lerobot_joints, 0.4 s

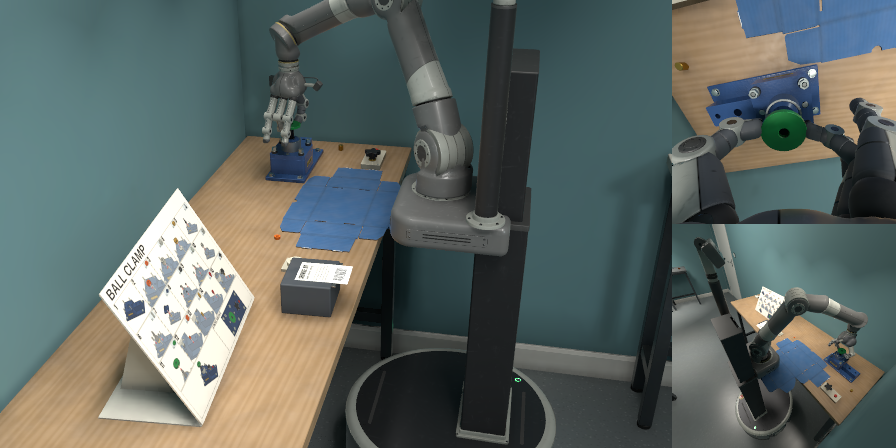R joints 50 28 23 91 -33 76 -123, 538 -307 140, -1 1 -100, 22 97 1, 47, tips 0 -37 160, 30 94 177, 0 33 160, -30 95 176. Torso joints 665. Base. Camera -110 1823 953, 21 -87 -45, -97 -23 -1
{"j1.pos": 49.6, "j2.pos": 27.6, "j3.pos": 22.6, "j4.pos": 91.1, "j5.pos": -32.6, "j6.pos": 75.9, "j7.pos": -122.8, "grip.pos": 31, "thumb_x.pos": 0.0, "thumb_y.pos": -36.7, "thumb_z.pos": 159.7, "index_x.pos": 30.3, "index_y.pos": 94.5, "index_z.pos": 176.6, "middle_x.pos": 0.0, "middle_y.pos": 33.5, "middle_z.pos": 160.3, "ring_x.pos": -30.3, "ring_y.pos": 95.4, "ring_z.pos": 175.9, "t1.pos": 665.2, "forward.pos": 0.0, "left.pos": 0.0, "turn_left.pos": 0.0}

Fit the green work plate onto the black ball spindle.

{"j1.pos": 49.5, "j2.pos": 28.1, "j3.pos": 22.5, "j4.pos": 91.1, "j5.pos": -32.6, "j6.pos": 75.8, "j7.pos": -122.6, "grip.pos": 21, "thumb_x.pos": 0.0, "thumb_y.pos": -25.6, "thumb_z.pos": 157.2, "index_x.pos": 30.3, "index_y.pos": 94.4, "index_z.pos": 176.7, "middle_x.pos": 0.0, "middle_y.pos": 17.5, "middle_z.pos": 155.9, "ring_x.pos": -30.3, "ring_y.pos": 94.9, "ring_z.pos": 176.1, "t1.pos": 664.6, "forward.pos": 0.1, "left.pos": 0.0, "turn_left.pos": 0.0}
